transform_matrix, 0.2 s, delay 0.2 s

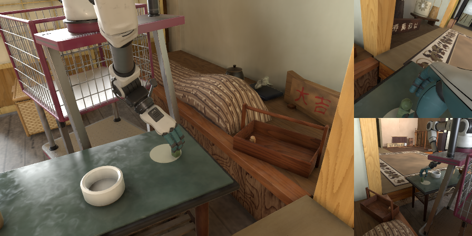R 618 -72 532, 1 29 -96, 100 -5 0, 44, tips 15 17 124, 21 76 125, 4 76 125, -12 76 122. Camera 1154 -532 1002, -65 59 -48, 69 72 -6
matrix: 0.047 0.999 0.013 0.618 0.957 -0.049 0.286 -0.072 0.286 -0.001 -0.958 0.532; gripper: 0.044; thumb: 0.015 0.017 0.124; index: 0.021 0.076 0.125; middle: 0.004 0.076 0.125; ring: -0.012 0.076 0.122

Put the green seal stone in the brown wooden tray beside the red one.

matrix: 0.079 0.996 0.029 0.619 0.956 -0.084 0.282 -0.065 0.283 0.006 -0.959 0.505; gripper: 0.030; thumb: 0.015 0.024 0.125; index: 0.021 0.069 0.125; middle: 0.004 0.067 0.125; ring: -0.012 0.067 0.122
